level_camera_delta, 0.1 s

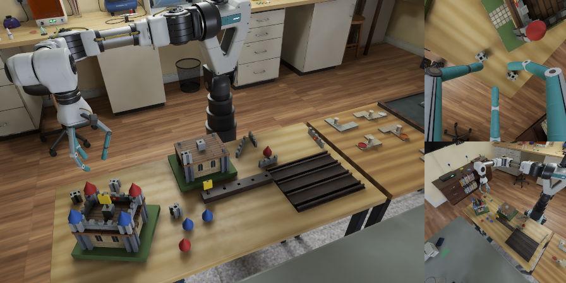R -374 563 655, 0 100 0, -90 -1 -43, 52, tips 0 -32 199, 28 16 199, -28 16 199. Base. Camera 720, -2 61 79, 100 4 0

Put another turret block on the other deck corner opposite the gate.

R442528489500498500501t500499499i500500500m499500500 B500500500
